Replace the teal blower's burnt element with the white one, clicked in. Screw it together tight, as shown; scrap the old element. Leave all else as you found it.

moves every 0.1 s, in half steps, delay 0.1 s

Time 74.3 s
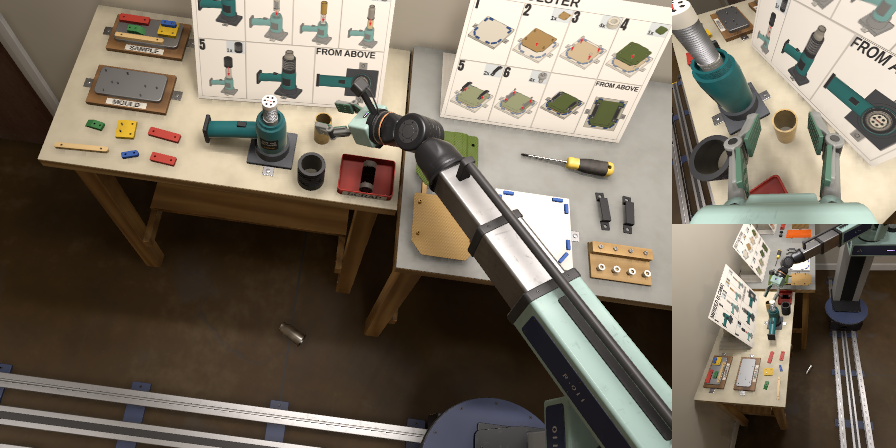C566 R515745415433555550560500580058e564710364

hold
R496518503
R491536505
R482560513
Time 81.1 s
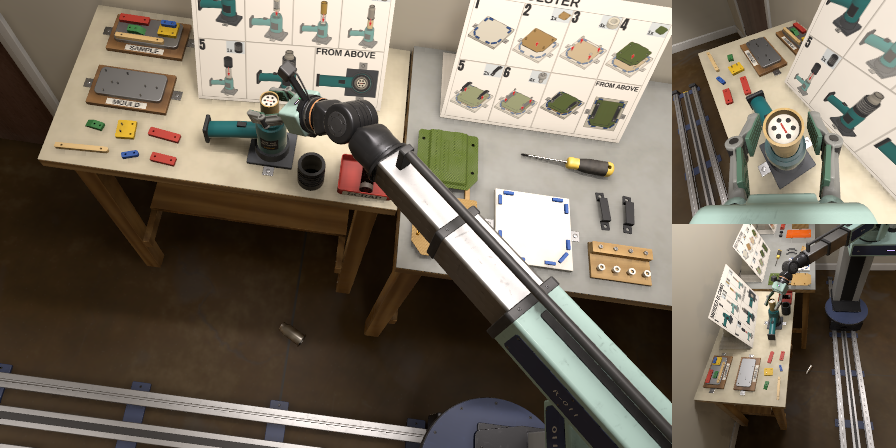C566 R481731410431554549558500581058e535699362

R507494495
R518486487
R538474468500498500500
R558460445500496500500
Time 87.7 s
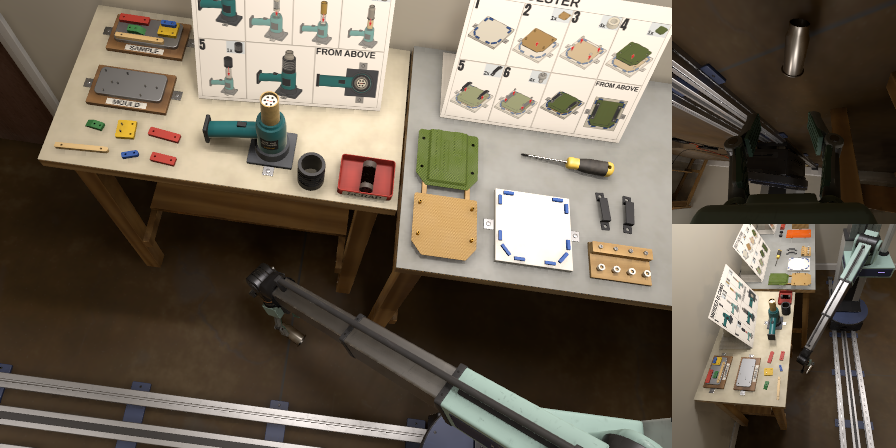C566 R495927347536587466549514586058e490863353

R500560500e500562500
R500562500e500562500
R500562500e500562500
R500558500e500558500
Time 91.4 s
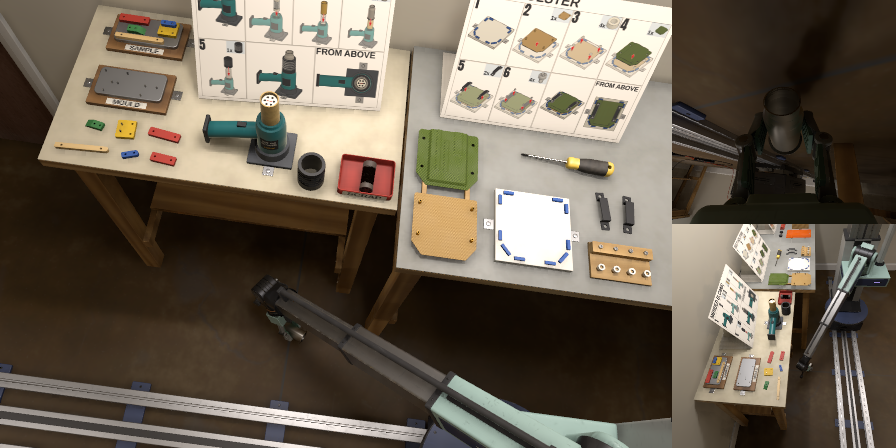C566 R496954347535587465550514585041e492890354

hold
hold
hold
hold
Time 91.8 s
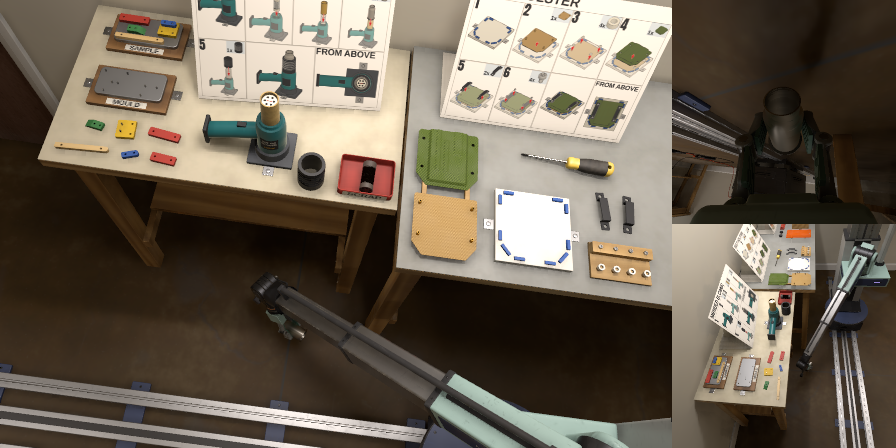C566 R496949347535587465550514585041e492885354

R500496500
R500490500
R500480500e500480500
R500470500e500470500
R500458500e498458498
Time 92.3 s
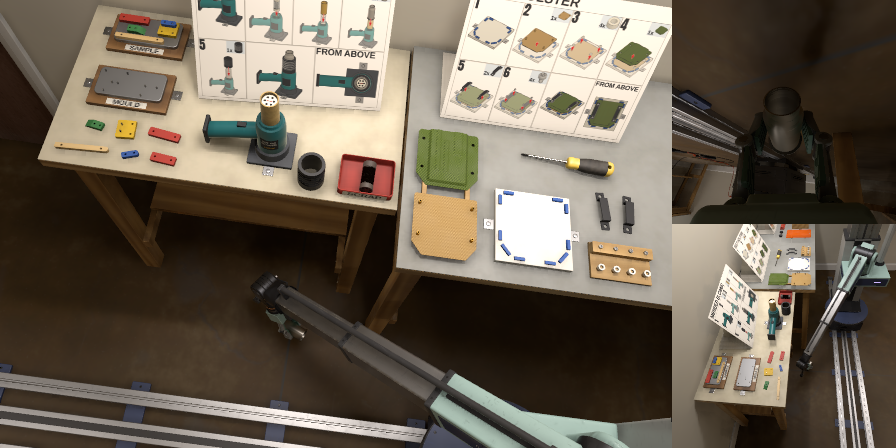C566 R496947347535587465550514585041e492884354

R500448500e498448498
R500438500e500440498
R498436500e498436500
R500436500e500436502
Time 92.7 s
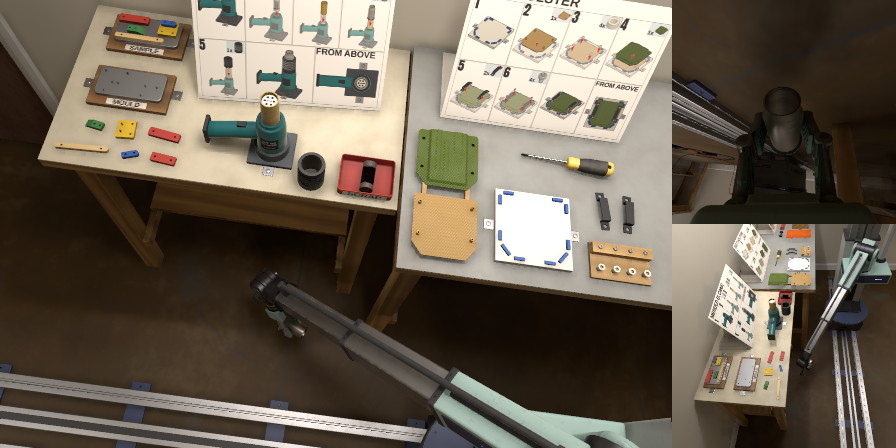C566 R496939347535587465550514585041e492876354

R500440500e500440500
R500442500e500442500
R500438500e500438502
R500442500e500442500
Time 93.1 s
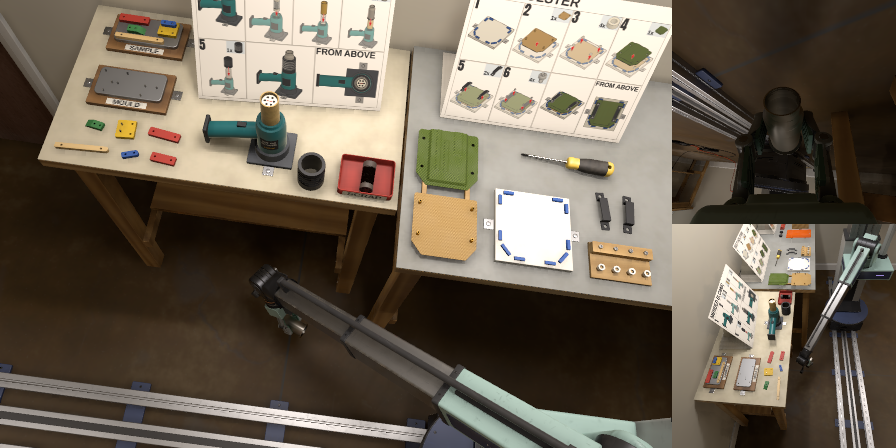C566 R496928347535587465550514585041e492864354

R500444500e500444500
R500444500e500444500
R500442500e498442500
R500452500e500452500
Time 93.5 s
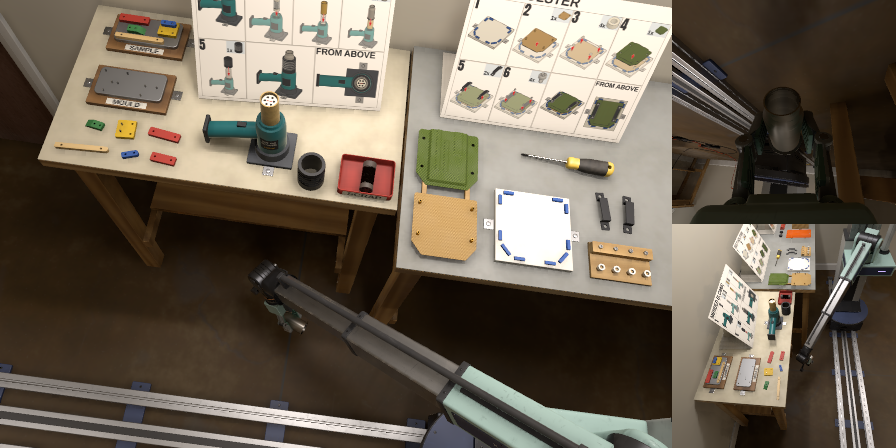C566 R496920347535587465550514585041e492857354

R500460500e498460500
hold
Re498486500
R500492500
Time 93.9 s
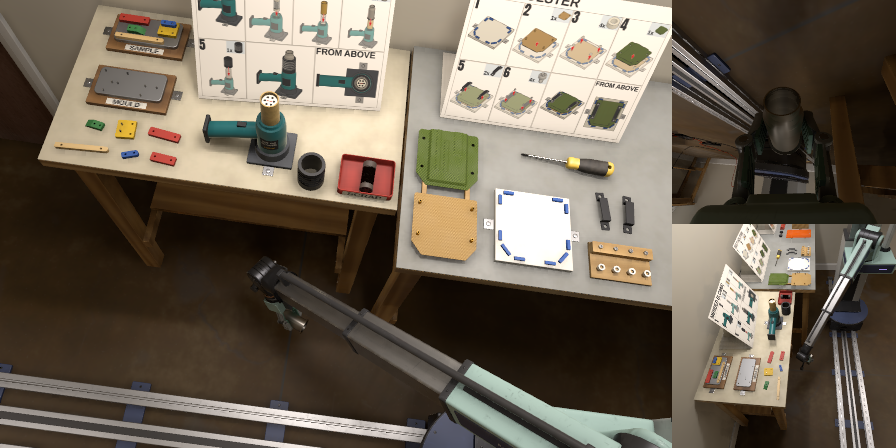C566 R496914347535587465550514585041e492851354

hold
hold
Re498496500
R500492500
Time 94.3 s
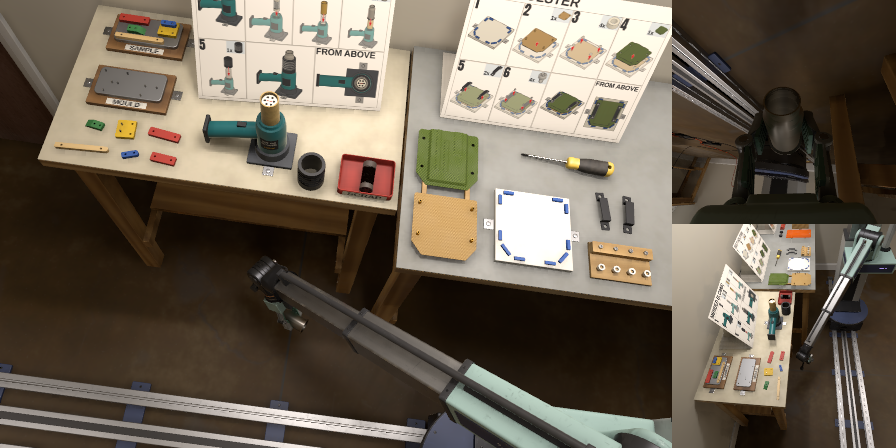C566 R496914347535587465550514585041e492850354

hold
hold
hold
hold
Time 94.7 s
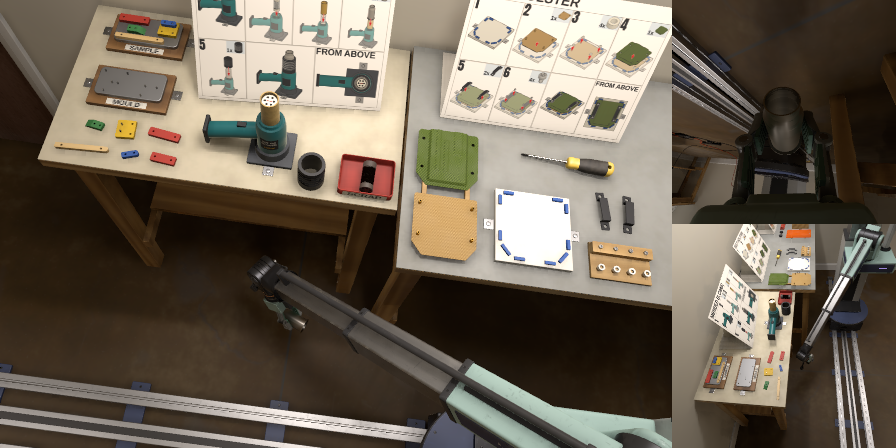C566 R496913347535587465550514585041e492849354

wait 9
R498480500500498500500
R496456499500496502500
R495424497503494504500
R493400497507492505500
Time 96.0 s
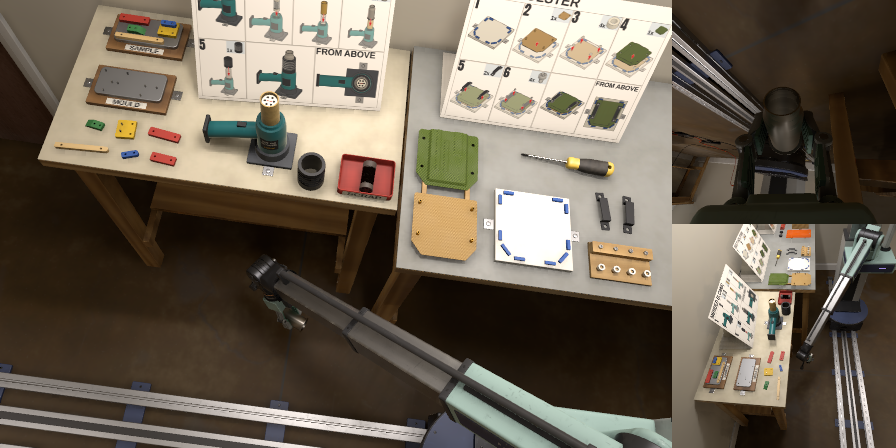C566 R496909347535587466549514586041e492847354

R493380497509492509500
R491364497514492512500
R493358497519492517500
R494354499522490523500
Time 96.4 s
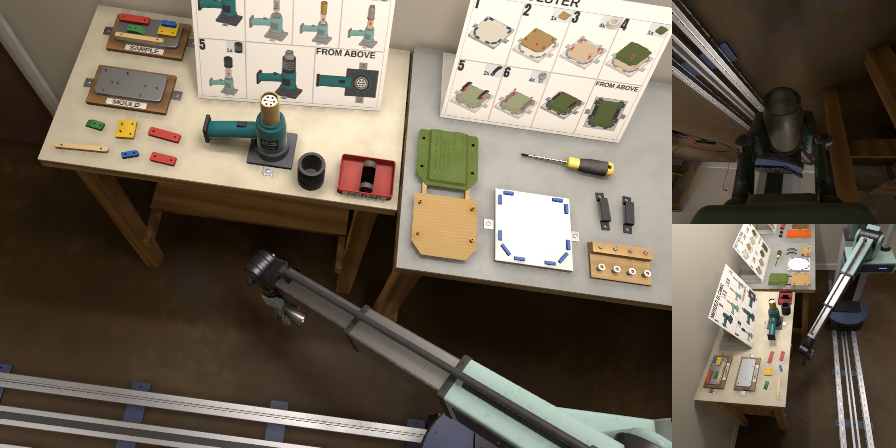C566 R495887347531591474544511589041e494823348

R494354501525492529500
R494354501525492533500
R494354503525494535500
R496352503525494535500
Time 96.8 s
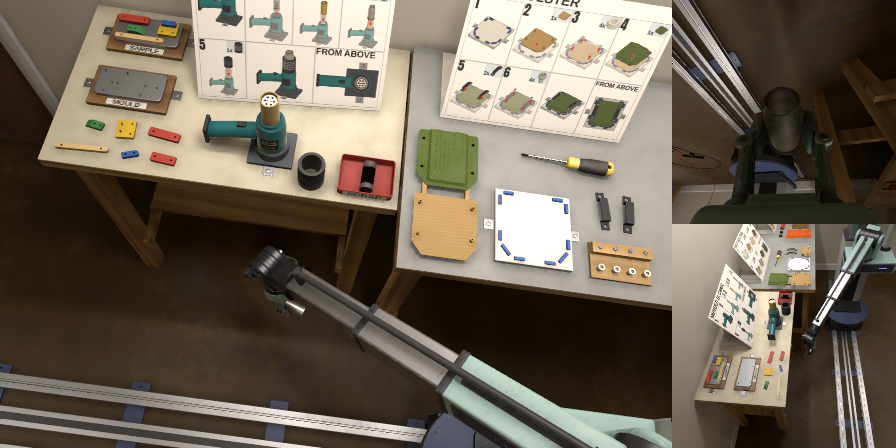C566 R494867347519597486539506592041e500804342

R497352505526494537500
R499352504526496537500
R499352506524496537500
R499352508522498537500
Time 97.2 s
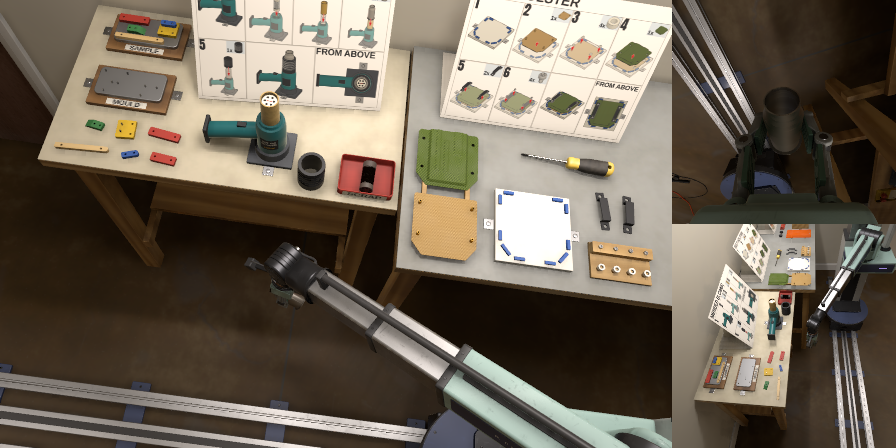C566 R493843348499600500536500593041e510781334

R500352510522498537500
R500354512520498539500
R502352512520498539500
R502352516518500540500
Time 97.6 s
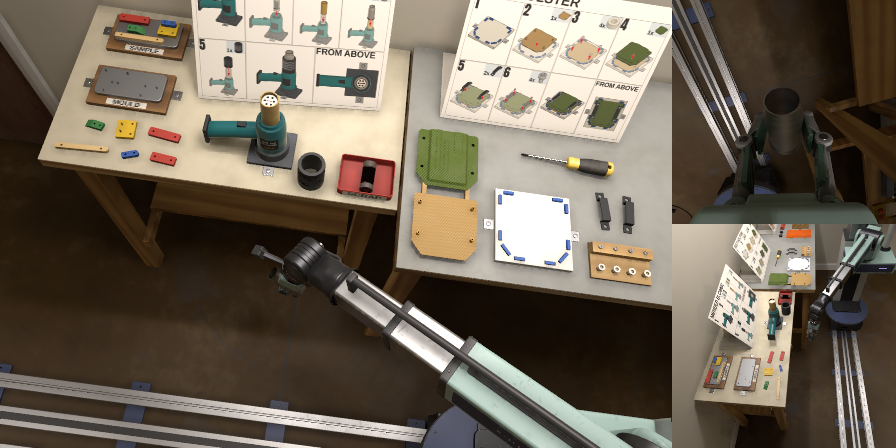C566 R493820349479597511535497594041e522761328

R503352518518502540500
R503352520518502540500
R503354522518502540500
R504352524516504542500
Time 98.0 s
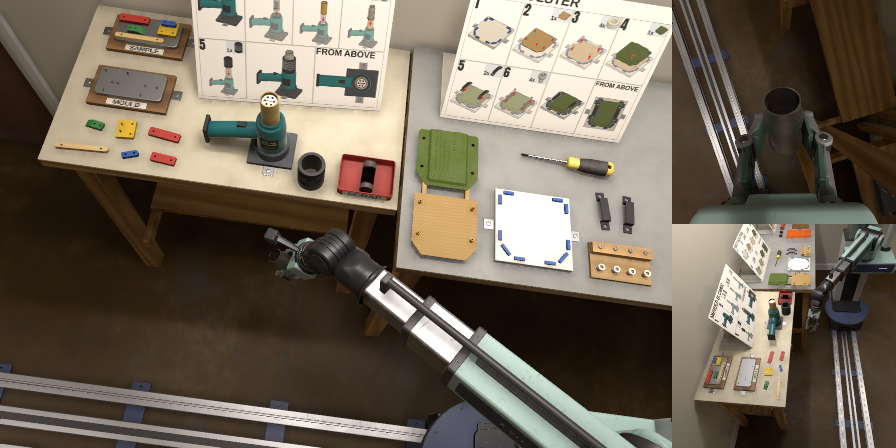C566 R493796352459589521536495593041e534744324

R502352526516504542500
R502352530516504542500
R503354534516506542500
R504356538514506542500
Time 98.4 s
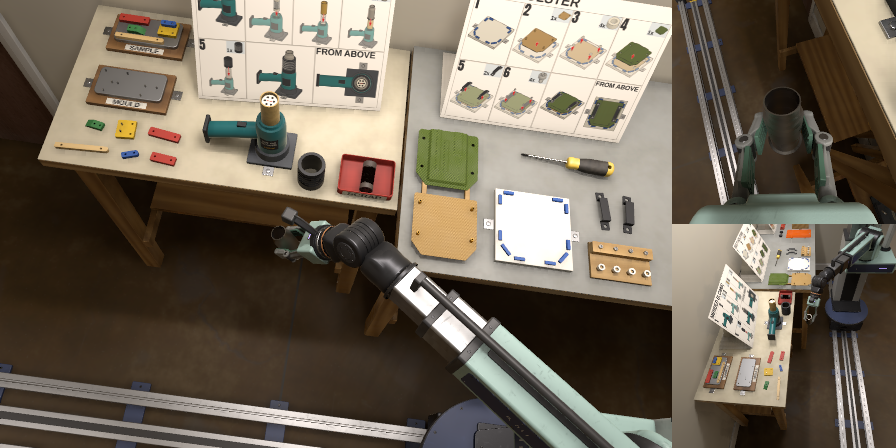C566 R494773356441575529539495592041e544731322

R503356544514506542500
R503356548514506540500
R500358553514508538500
R500360557513508534500
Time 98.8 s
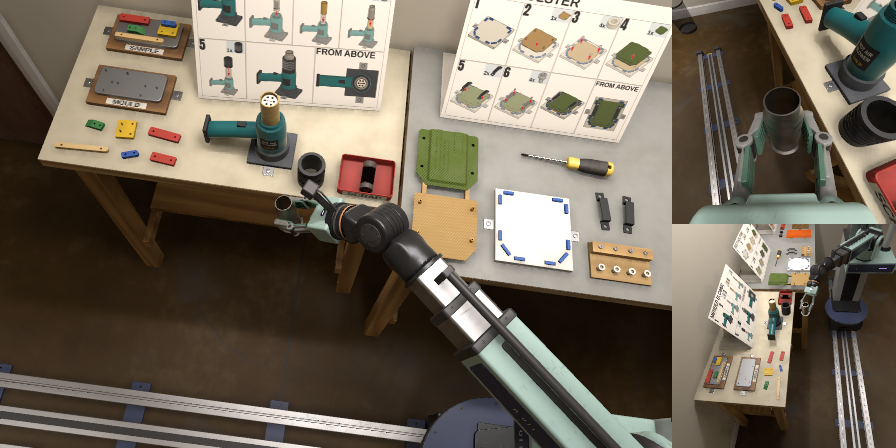C566 R494750363427558536543498590041e552720323

R497364563510508529500
R496368569507508521500
R491374578504510514500
R489380587503510510500
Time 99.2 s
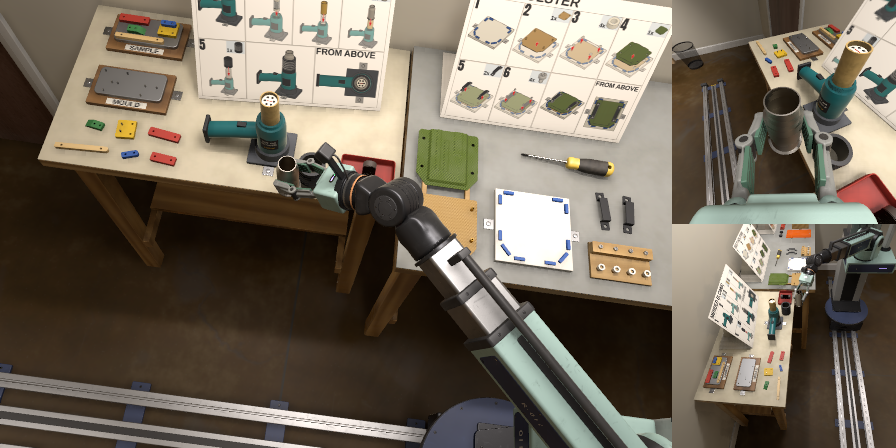C566 R494728373421544542547500588041e555709328

R484390597503512506500
R478402607503512504500
R469420616500512502500
R462442621500512500500
